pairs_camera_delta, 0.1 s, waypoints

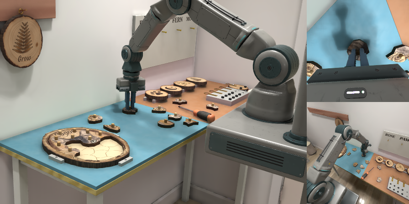R -98 18 1667, -6 95 30, 91 -7 40, 9. Base. Camera 1331, 6 -95 -30

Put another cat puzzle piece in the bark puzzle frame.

position x=+0 y=-24 z=-9 rotation rx=+0.0 ry=-0.1 rz=+0.0 grip=-9 | base forward=+0 left=+0 turn_left=+0.0
